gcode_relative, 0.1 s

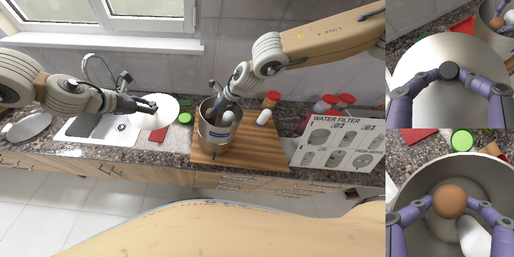R 468 -140 280, 30 27 -92, 67 -74 0, 42, tips 0 -30 145, 0 29 146. L 447 101 371, 51 -54 -67, -72 -69 0, 20, tips 0 17 145, 0 -19 145. Base. Head -7 54. Camera 89 -8 708, 58 -7 -82, -12 -99 0

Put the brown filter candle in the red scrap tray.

T1 G91 G1 X0.0 Y-0.8 Z0.1 A-0.1 B0.0 C7.1 S27.8
T2 G91 G1 X0.1 Y-0.6 Z0.0 A0.0 B0.0 C0.0 S5.1
